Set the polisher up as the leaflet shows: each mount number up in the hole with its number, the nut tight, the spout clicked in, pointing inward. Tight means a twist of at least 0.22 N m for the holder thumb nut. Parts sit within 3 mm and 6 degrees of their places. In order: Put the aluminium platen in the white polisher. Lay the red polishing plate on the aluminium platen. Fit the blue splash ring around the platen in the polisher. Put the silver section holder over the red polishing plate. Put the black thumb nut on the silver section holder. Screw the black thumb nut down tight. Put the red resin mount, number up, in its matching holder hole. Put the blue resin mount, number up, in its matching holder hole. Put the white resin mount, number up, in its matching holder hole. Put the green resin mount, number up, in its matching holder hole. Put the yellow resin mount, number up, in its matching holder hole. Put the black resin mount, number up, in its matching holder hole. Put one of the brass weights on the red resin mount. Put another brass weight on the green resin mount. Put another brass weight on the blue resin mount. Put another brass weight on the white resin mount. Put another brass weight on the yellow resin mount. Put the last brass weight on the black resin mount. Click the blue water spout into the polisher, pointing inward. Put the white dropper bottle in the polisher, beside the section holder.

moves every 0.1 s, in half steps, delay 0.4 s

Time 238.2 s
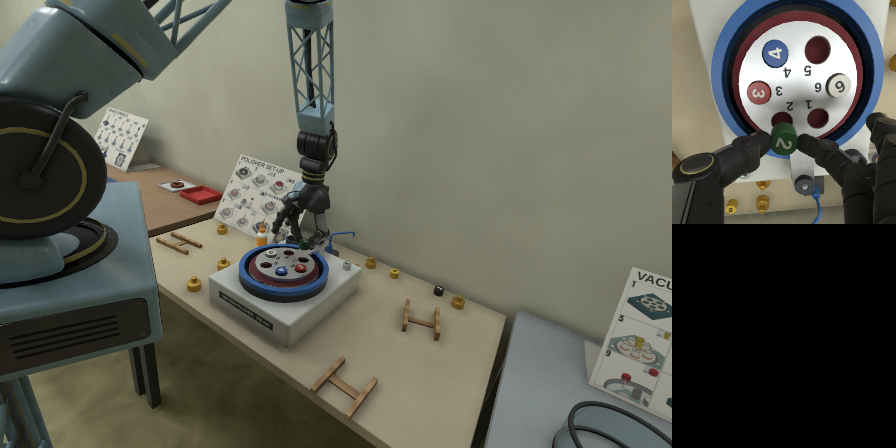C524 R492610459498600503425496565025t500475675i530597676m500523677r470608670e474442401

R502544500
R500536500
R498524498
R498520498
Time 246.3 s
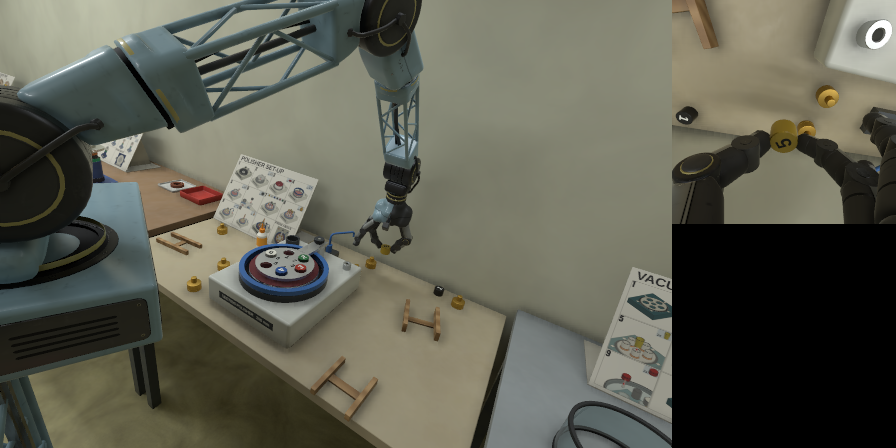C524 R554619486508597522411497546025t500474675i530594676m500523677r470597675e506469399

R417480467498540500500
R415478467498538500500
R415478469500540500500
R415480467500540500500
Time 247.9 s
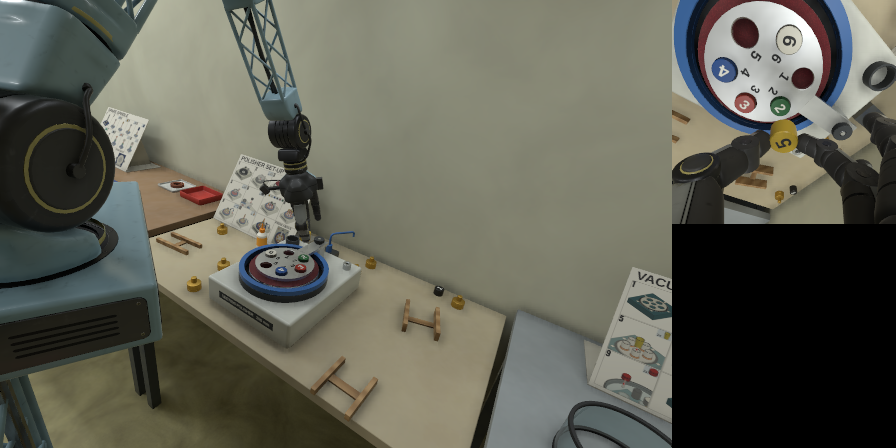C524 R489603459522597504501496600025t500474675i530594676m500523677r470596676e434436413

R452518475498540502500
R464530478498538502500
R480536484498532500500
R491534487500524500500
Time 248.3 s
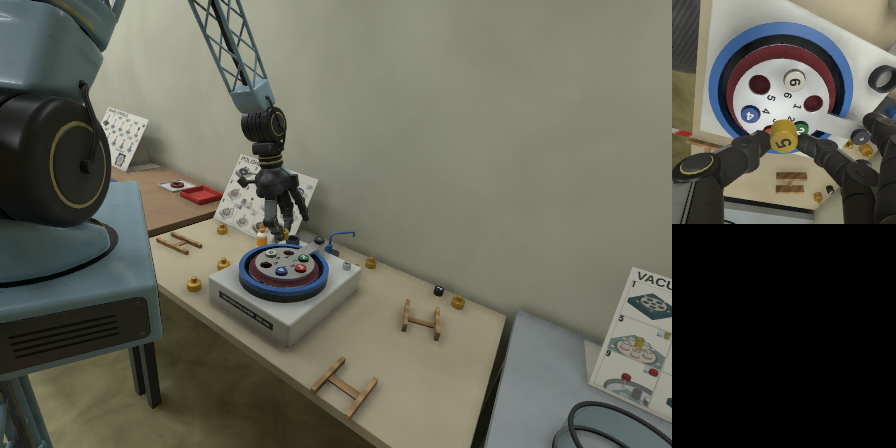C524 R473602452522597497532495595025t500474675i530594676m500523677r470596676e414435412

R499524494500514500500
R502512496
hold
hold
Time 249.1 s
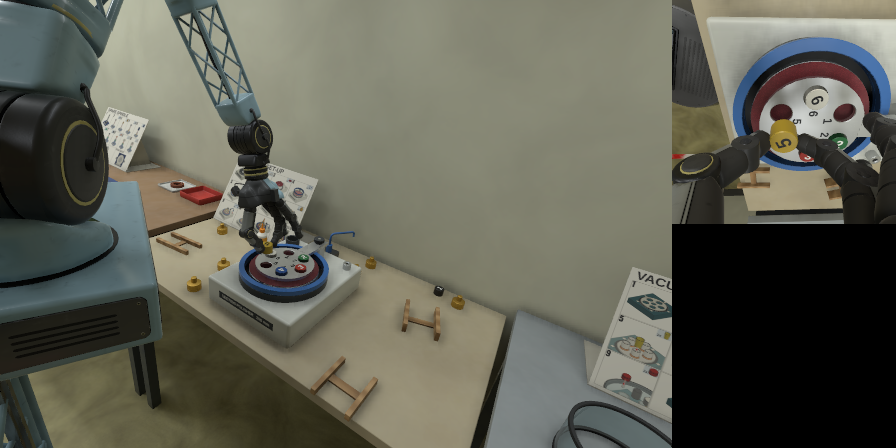C524 R467610447520597490558496581025t500474675i530594676m500523677r470596676e409441419

R502536496
R500524500
R500518500
R500516502
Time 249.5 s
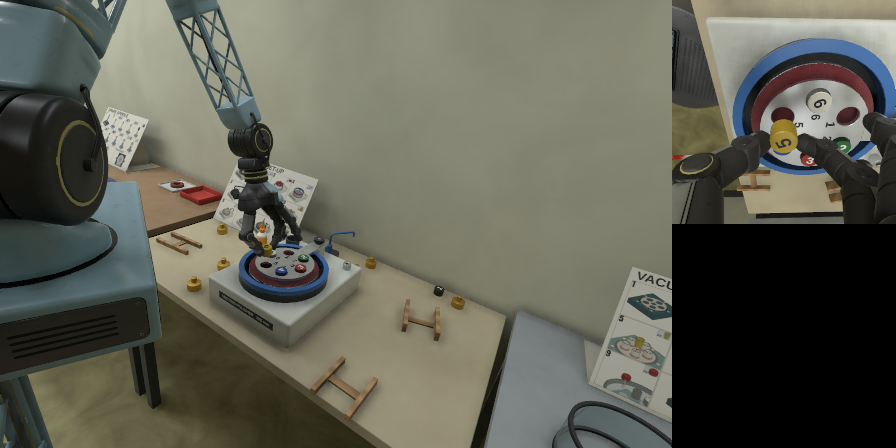C524 R467614447520598490558497581025t500474675i530594676m500523677r470596676e411443421

R498514500502500500500
hold
hold
R500500500
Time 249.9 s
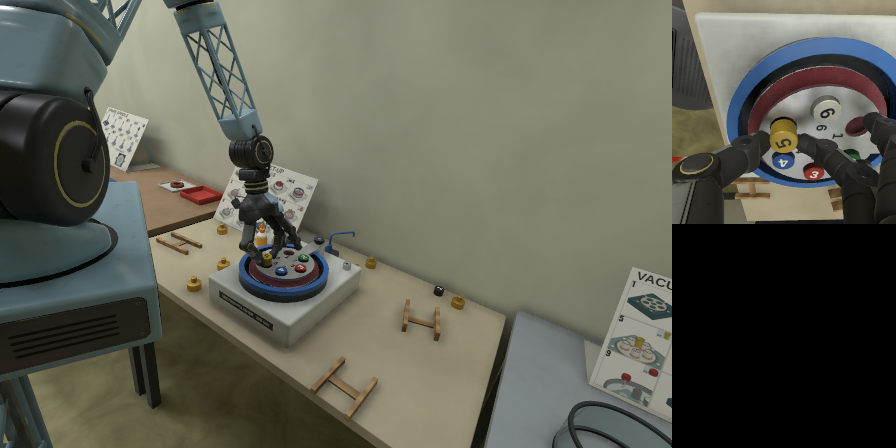C524 R467620446519598490558497581025t500474675i530594676m500523677r470596676e413447425

hold
hold
hold
Rt500509498m500486496
R500498500t500500499m500499500
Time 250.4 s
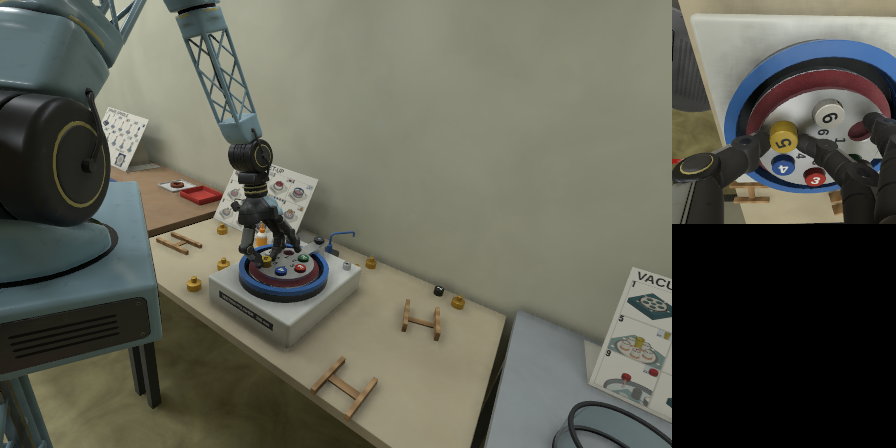C524 R467622447519598491558496581025t500474675i530594676m500523677r470596676e414448426

R500496500t500499500m500501500
hold
R502496498t500499500m500500499
Rt500499500i500502499m500501499r500502499
Rt500495500i500506498m500505500r500505497
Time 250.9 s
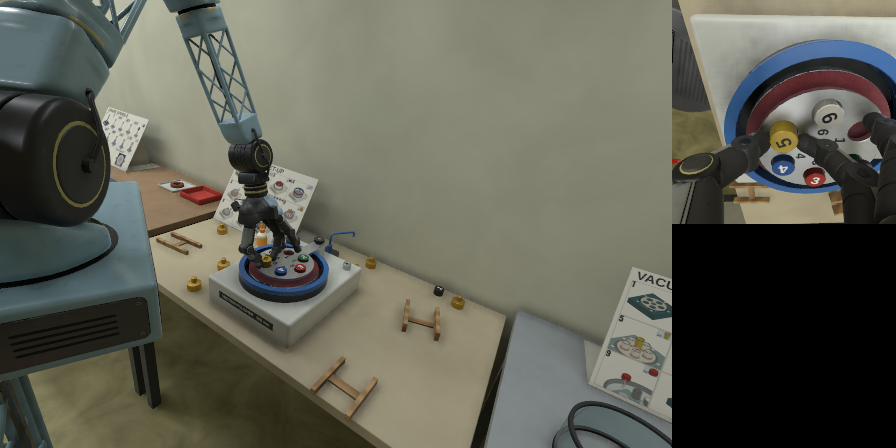C524 R467621447519598491558497581028t500473675i530594676m500524678r470596676e414448426

R498498500t500493500i500518491m500507500r500516491
Rt500495500i500518490m500505500r500517490
Rt500498500i500516490m500502500r500516490
Ri500514489r500514489
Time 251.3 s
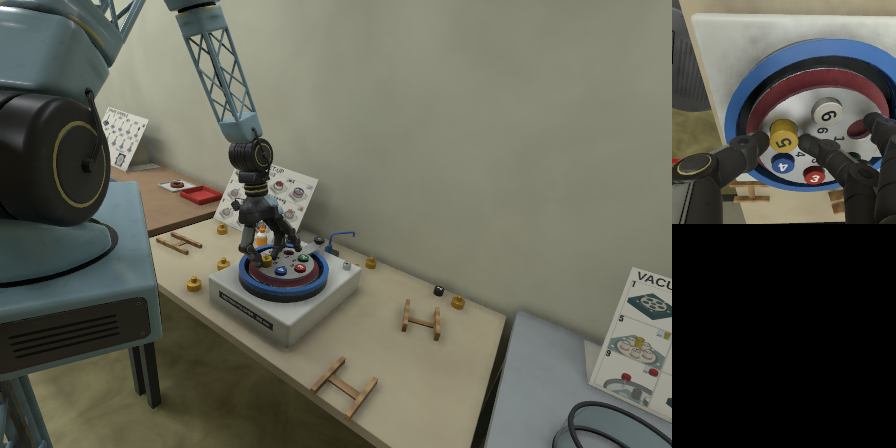C524 R467621446519598491558496581031t500472675i530595676m500526678r470596676e414448426

R500490502i500511491r500511491
R496472504i500508494
R495460506500498500500t500499500m500502500r500504496
R497460506500494500500i500502499r500502498
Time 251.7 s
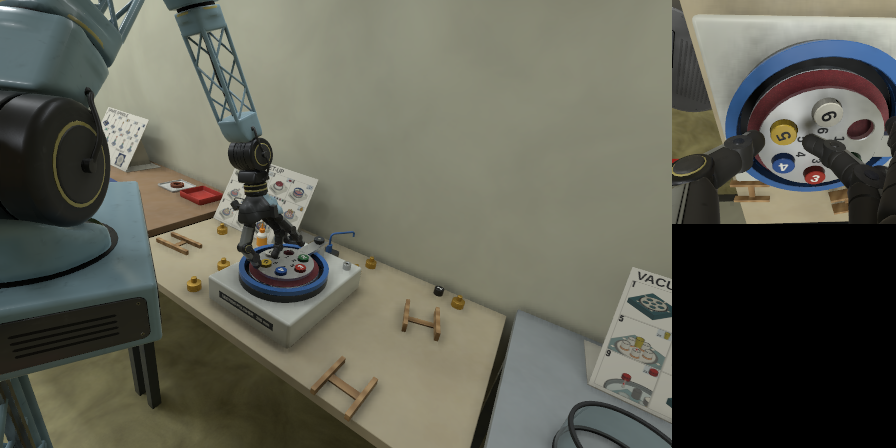C524 R467621447519598491558496581041t500466676i530614665m500531678r470614665e414448425

R519470508498486500500
R549480511498478500500
R579492515500470500500
R601500519500466500500i500501499
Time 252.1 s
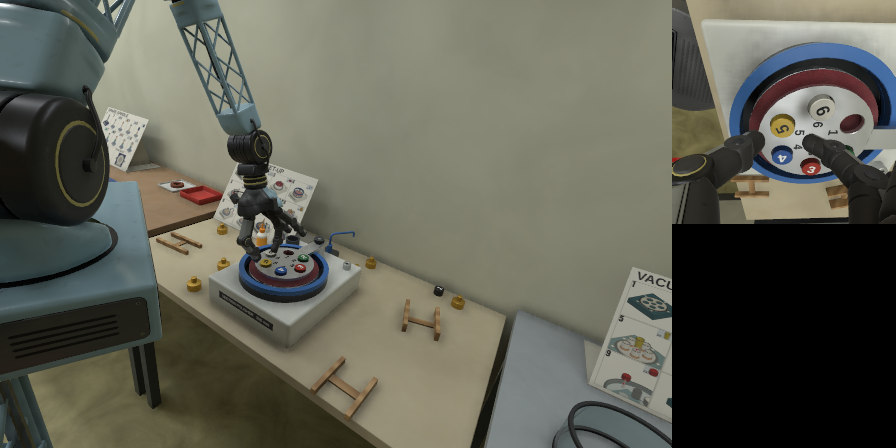C524 R466615447519598491557496582042t500466676i530625657m500532678r470623658e412445422

R610504520500464500500
R614508521500462500500
R614510521500462500500
R615510519500464500500
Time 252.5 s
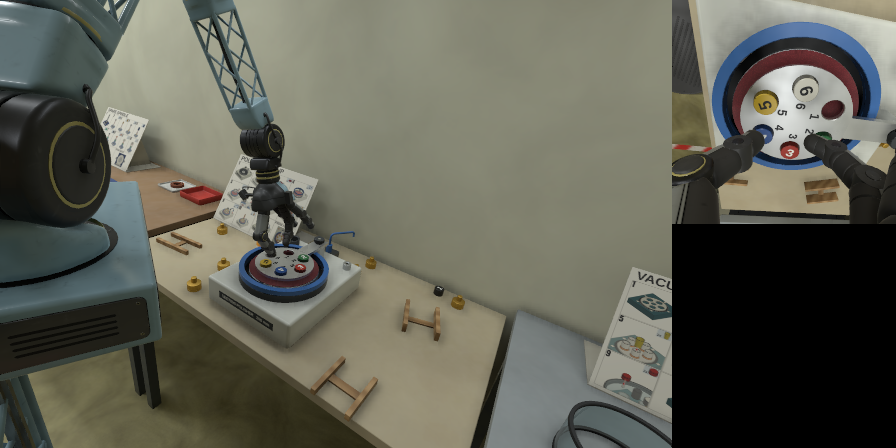C524 R480612451521598494540497592044t500466676i530624658m500533678r470624657e423442420

R614510521502466500500
R615510519502464500500
R615512519502464500500e603524479
R613512518502464500500e601528475
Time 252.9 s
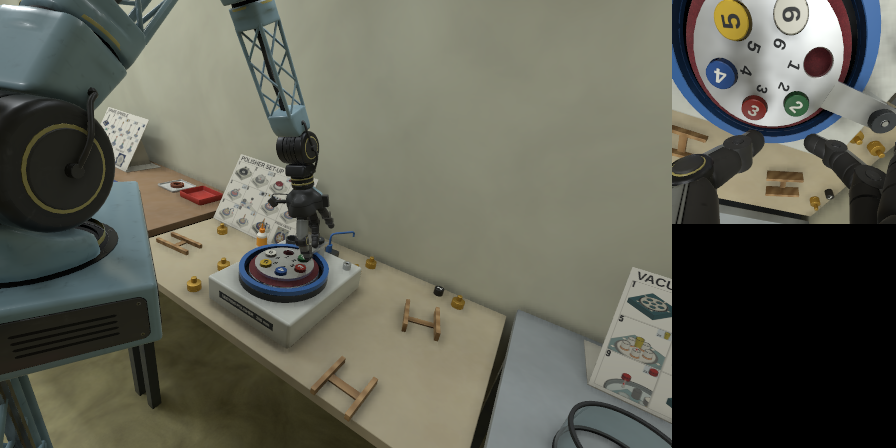C524 R502614455521598499515498599044t500466676i530623658m500533678r470624657e444445420

R612510520502464498500e604530469
R615510519502464498500
R616510521502464500500
R614512521502464500500
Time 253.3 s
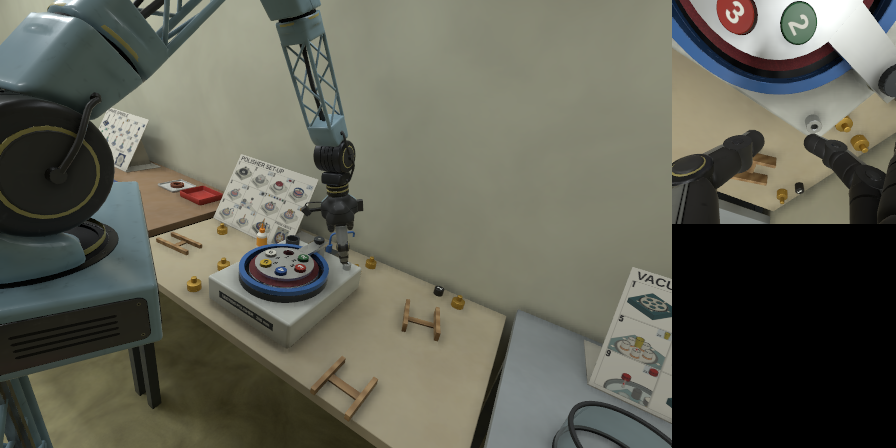C524 R525616460521598505490497599044t500466676i530623658m500533678r470624657e465450416

R614512521502464500500
R613512518502464500500
R614512521502464500500
R614512521502464500500
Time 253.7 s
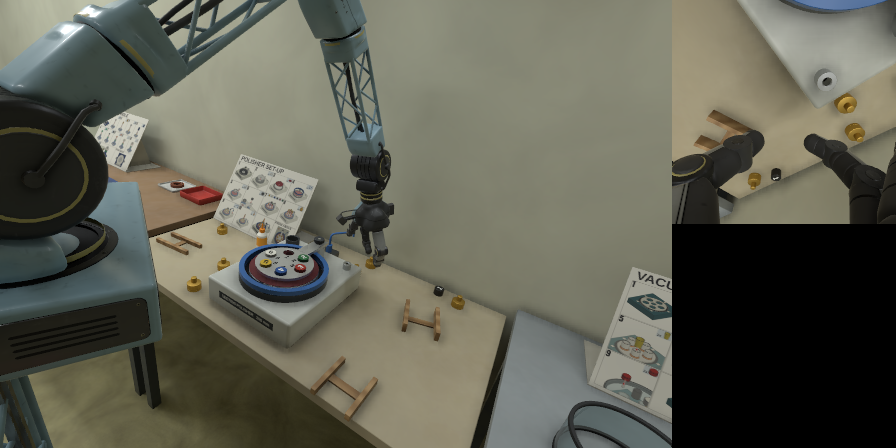C524 R546618464519598509468498595044t500466676i530623658m500533678r470624657e482455410

R614514523502464498500
R612514522502464498500
R610520522502464500500
R606528524502462500500
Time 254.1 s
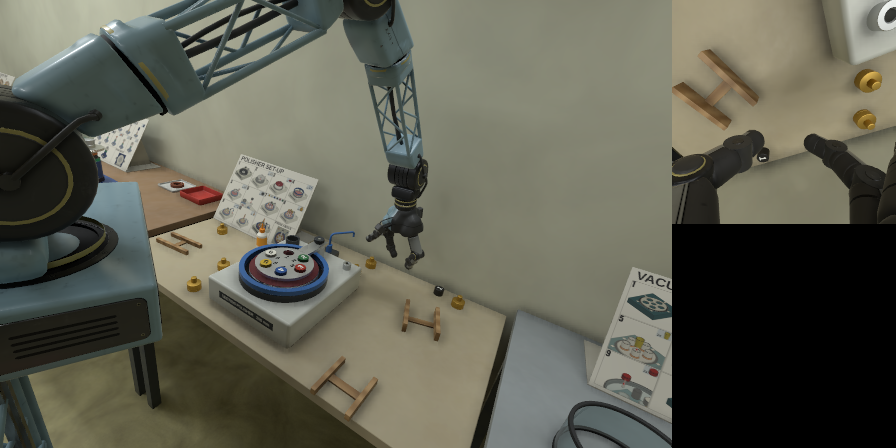C524 R569620468516598514445497583044t500466676i530623658m500533678r470624657e502466401

R596540525502462500500
R578552525502462498500
R556554520502468498500
R532550516502478498500
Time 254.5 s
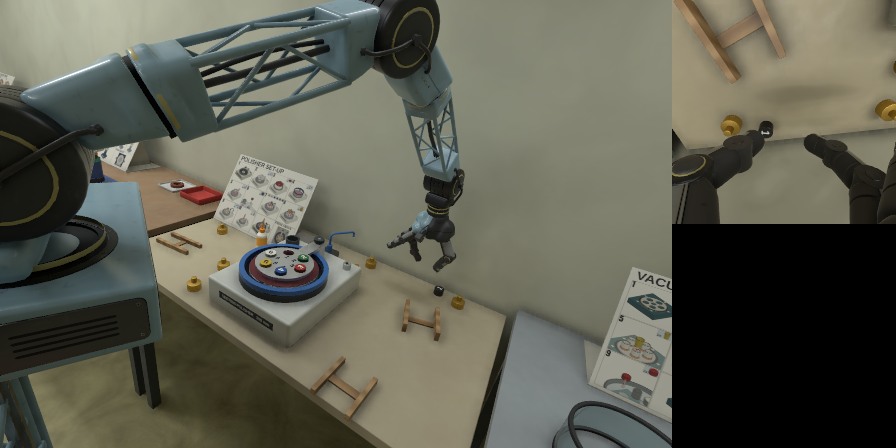C524 R591623472512598517426497567044t500466676i530623658m500533678r470624657e519483393

R515534510502488498500
R503518506
hold
hold
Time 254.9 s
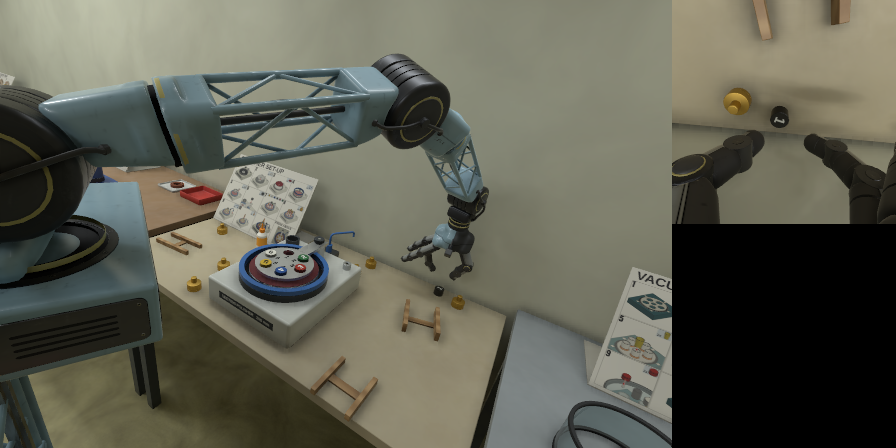C524 R606634477506598520411496545044t500466676i530623658m500533678r470624657e529512391

hold
hold
hold
R502522504500498500500
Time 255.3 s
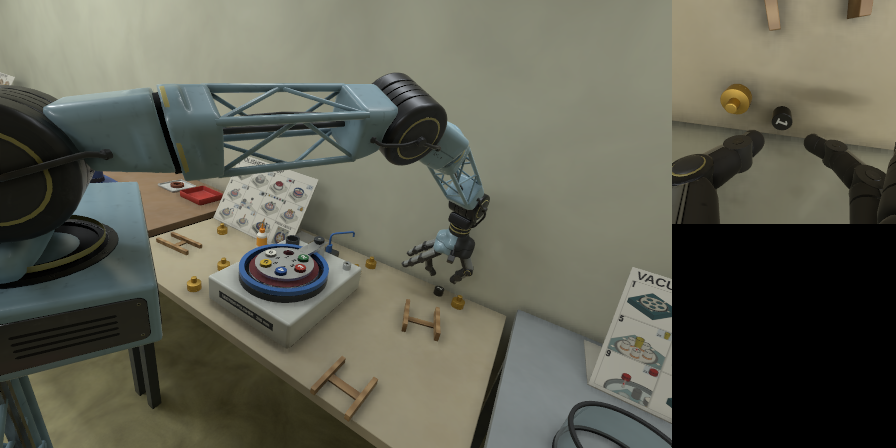C524 R607636478507598521410497543044t500466676i530623658m500533678r470624657e530515391

R505544511
R505562513
R505558513t500501500m500499500
R503546508t500505500m500495500
R503532506t500508500m500492500
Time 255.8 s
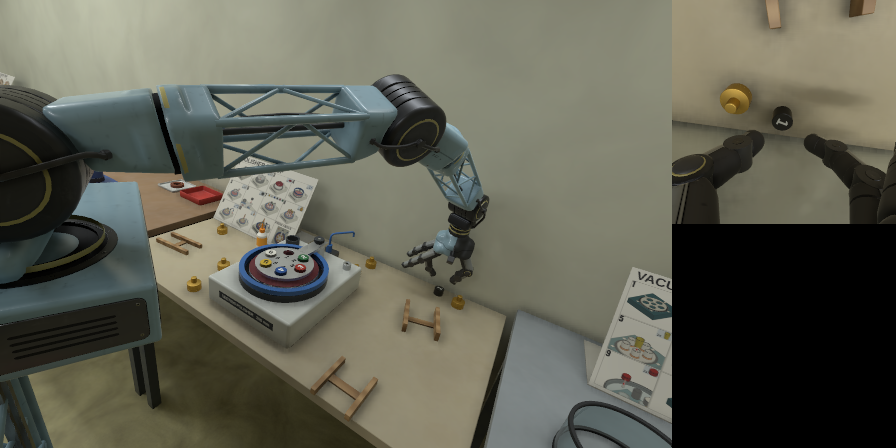C524 R607640478506597521410497543044t500466676i530623658m500533678r470624657e530519392

R502516504t500506500m500494500
Rt500505499i500500499m500492498r500498502
Rt500500501i500501498m500499500r500501500
Rt500499500m500501500
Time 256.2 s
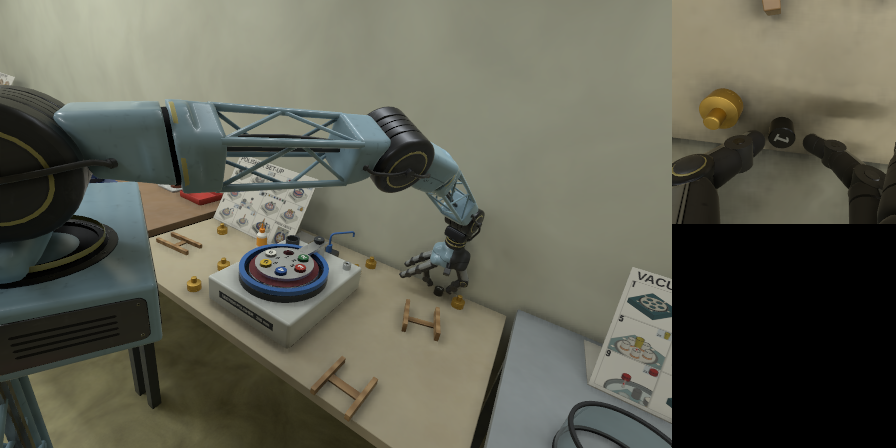C524 R608649480506598521410496543040t500468676i530623658m500531678r470624657e529528395

Rt500508498i500502498m500489497r500498502
Rt500517494i500499500m500475491r500493506
Rt500523491i500496503m500467485r500493506
R500490498i500494504m500469486r500492506
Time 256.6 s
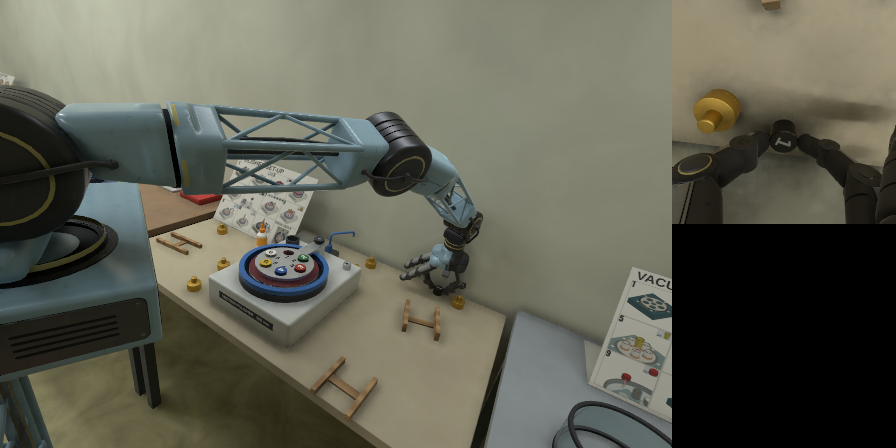C524 R608651481506597521410497543031t500472676i530620661m500526678r470625657e529530395

R499470494t500522492i500496503m500469486r500492506
R489444487500506500500i500498502r500492506
R476420481500512500500r500492505
R456414481500520500500i500500499m500468486r500492505e495372473
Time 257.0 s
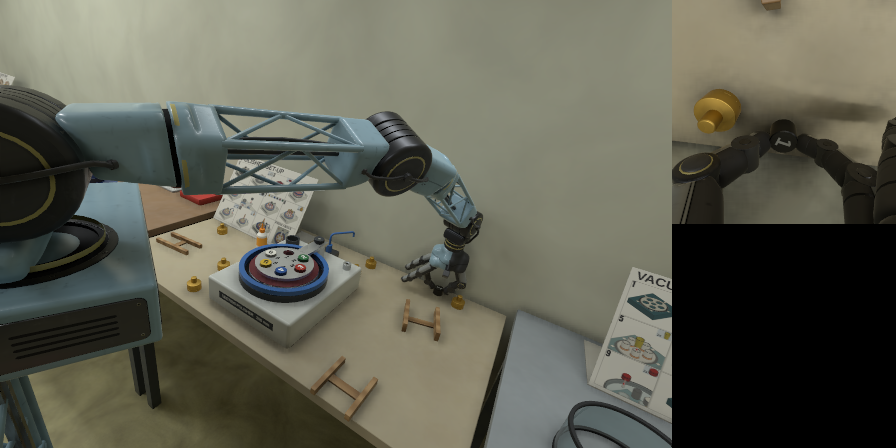C524 R608650481507597521410497543025t500474675i530613666m500523677r470619662e529530395

R433420483500524500500r500492505e489370469
R411438486500526502500i500497502r500492505e478378479
R399450489500524502500i500492504r500492504
R388462490500524502500
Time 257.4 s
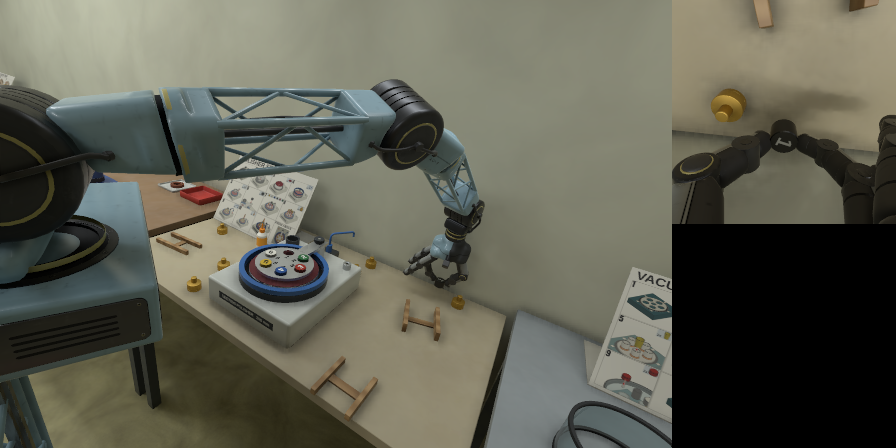C524 R605639478508597521412497548025t500475675i530609670m500523677r470609669e529517393

R386468490500524502500i500496502
R386472490498524502500i500495502r500496502
R386474492498522502500
R386476494498522502500
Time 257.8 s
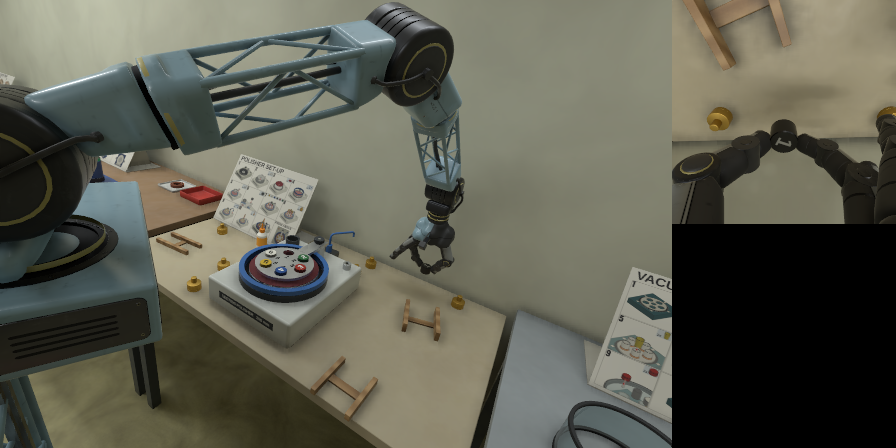C524 R585626475513597520423497564025t500475675i530601674m500523677r470599675e522486390

R386476494500522502500i500497501
R386476492500524502500
R386476494498524500500
R386474494498522500500
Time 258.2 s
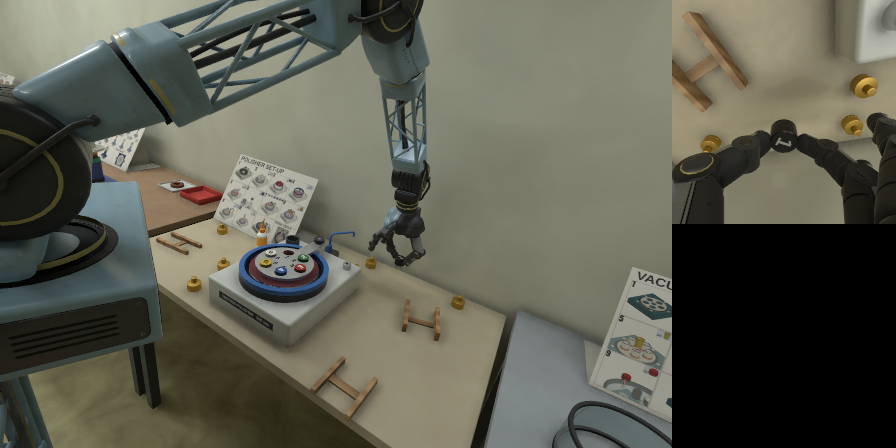C524 R565621473515597518433497574025t500475675i530597675m500523677r470595676e511472395

R386474494498522502500
R386476492498522502500
R386476494498522500500
R384476495500524500500
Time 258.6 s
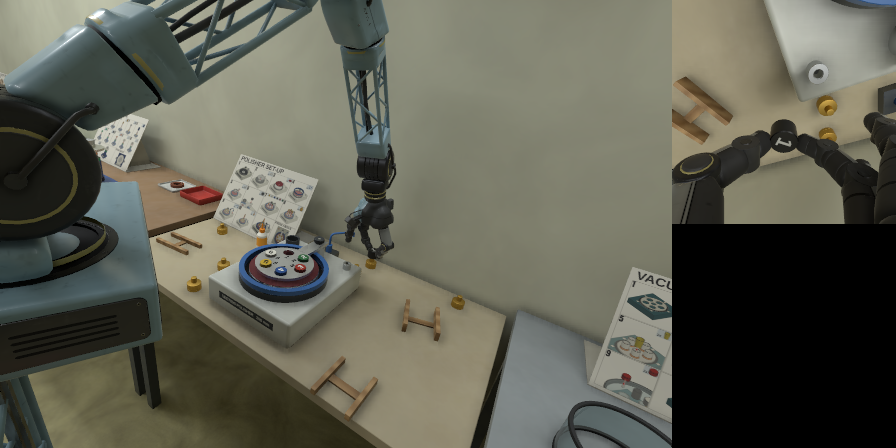C524 R542617472518597515446496584025t500475675i530595676m500523677r470595677e494458403

R384476493500524500500
R388476492498522502500
R388478494498522502500
R392484494498524500500
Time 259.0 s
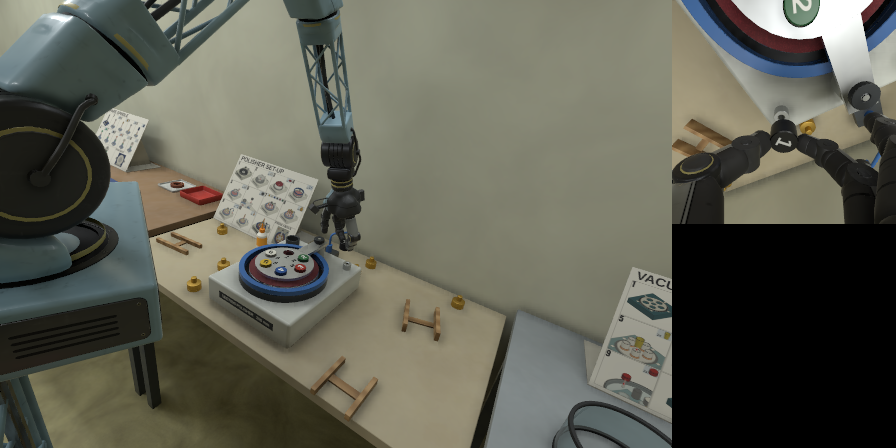C524 R519612470519597513460496592025t500475675i530595676m500523677r470595677e473448409

R394492494500524500500
R408500496500522500500
R438514497498520500500
R468520498498514500500
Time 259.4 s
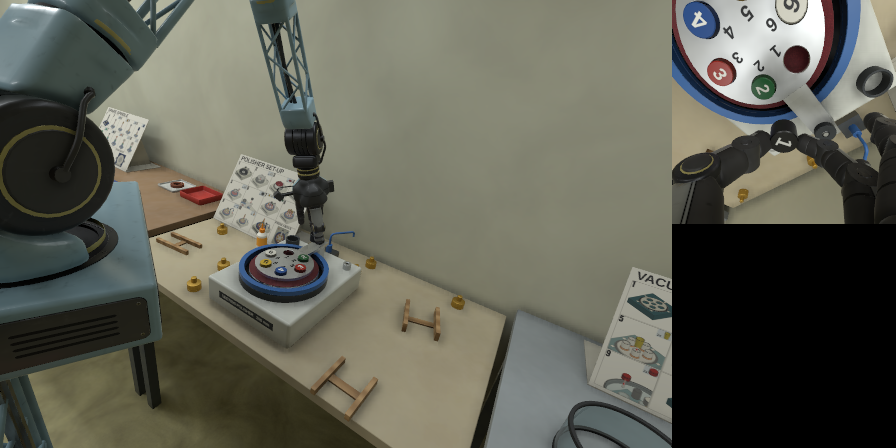C524 R496608468520597509476496597025t500475675i530595676m500523677r470595677e452441413

R490516499
hold
hold
hold
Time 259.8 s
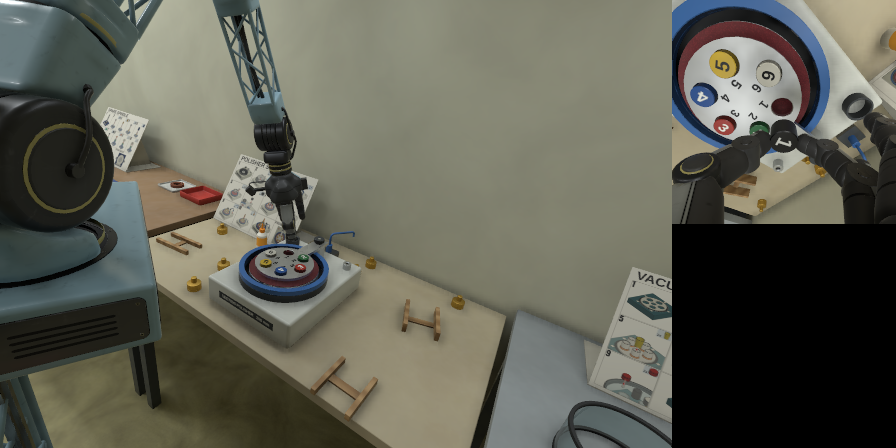C524 R480609467522597506491496599025t500475675i530595676m500523677r470595677e435439416

R502520500
R502538498
R502546498
R500536500
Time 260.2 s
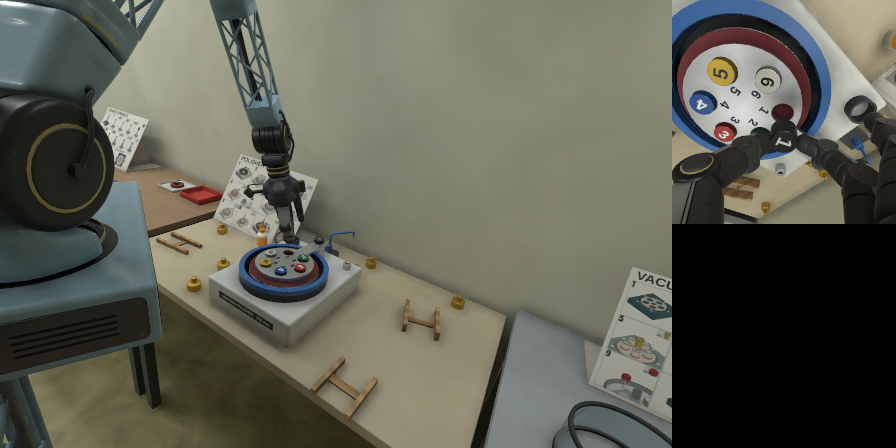C524 R480610467522597505492496600025t500475675i530595676m500523677r470595677e433441418

R500526498
R500518498
R500516500
R500514500
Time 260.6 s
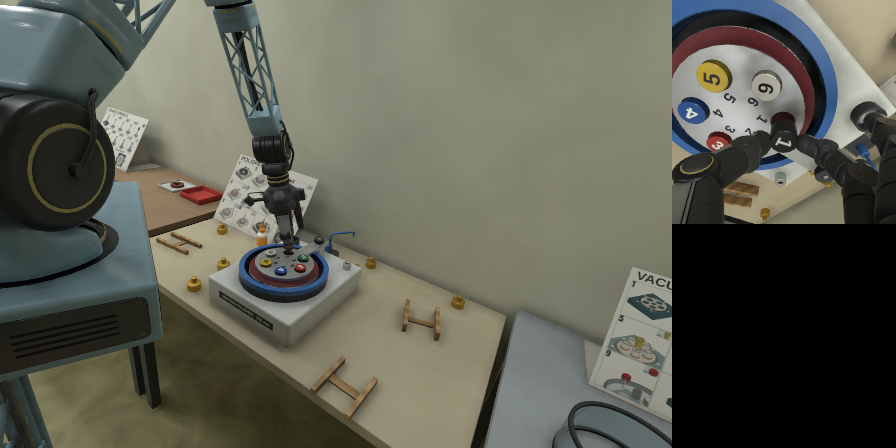C524 R480617467522597505492497600025t500475675i530595676m500523677r470595677e434445422

hold
hold
hold
hold
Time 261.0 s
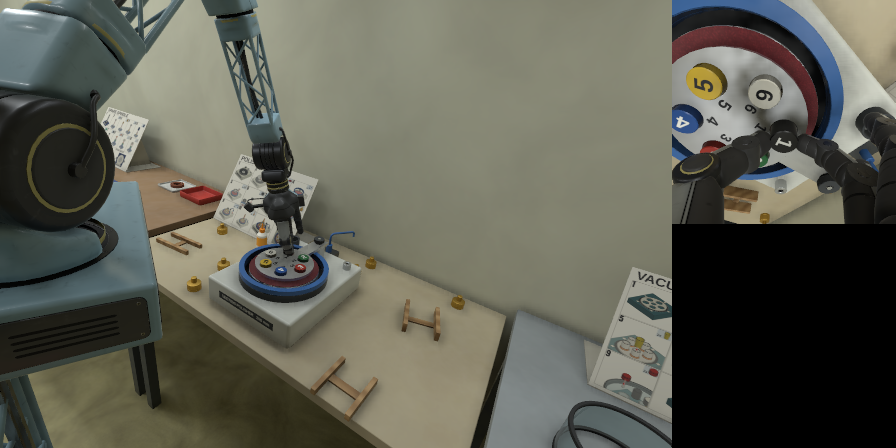C524 R480621467522597505492497600025t500475675i530595676m500523677r470595677e435448425

Rt500516494m500475490
Rt500505498m500491497
R500498500t500499500m500500501
Rm500501500
R500498500t500499500
R500496498t500499500m500500499
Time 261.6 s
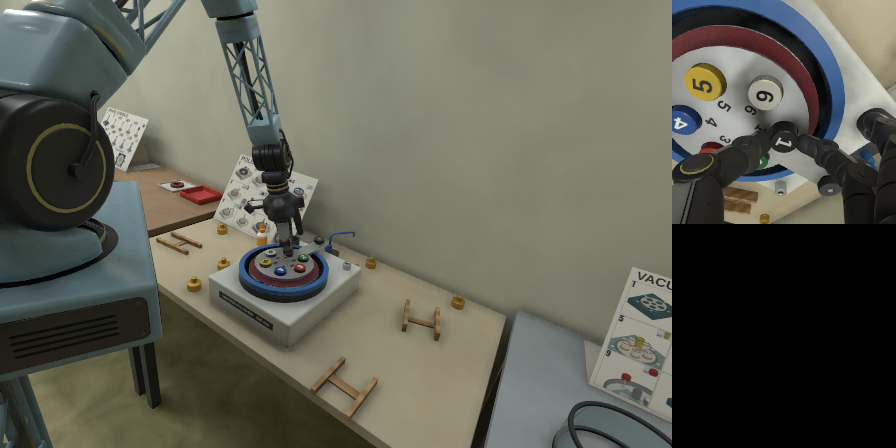C524 R480621467522597505492497600025t500475675i530595676m500523677r470595677e435449425

Rt500497500m500502499
Rt500495500m500503500
Rt500496500m500503500
Ri500513493m500503500r500514493
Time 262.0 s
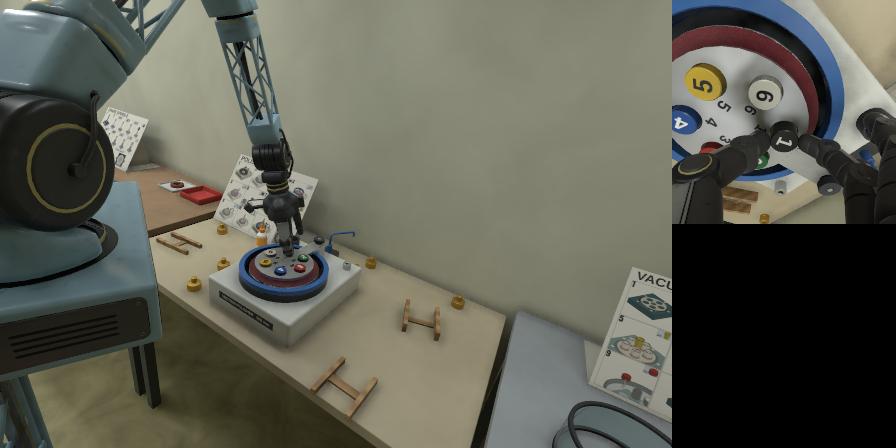C524 R480621467522597505492497600029t500473675i530595676m500526678r470595677e435449425

Ri500520489m500503501r500519490
R498490500t500499501
R494470499t500499501i500514490r500512491
R494456499t500495500i500512491m500504500r500508494
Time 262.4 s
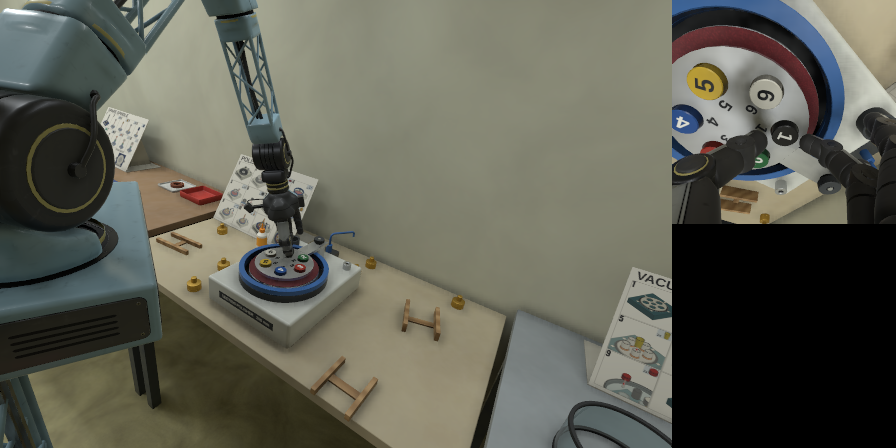C524 R480621467522597505492496600037t500469675i530597675m500529677r470597676e435448425

R502456498500498500500t500494500i500510492m500506500r500509493
R526470497500492500500r500509493
R561482497500488500500
R591492494500486502500t500498500
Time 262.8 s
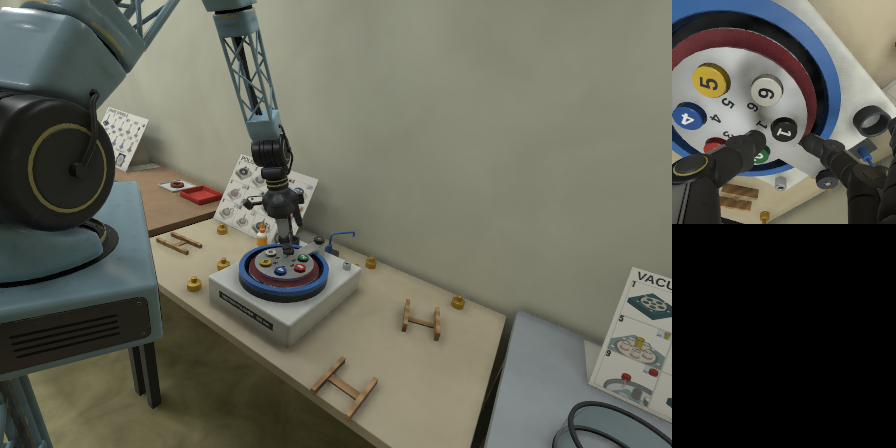C524 R479616467522597506492496600041t500467676i530618662m500531678r470616664e434445422

R609498494500484502500
R616502493500482500500
R617506493500482500500
R619506493500484500500
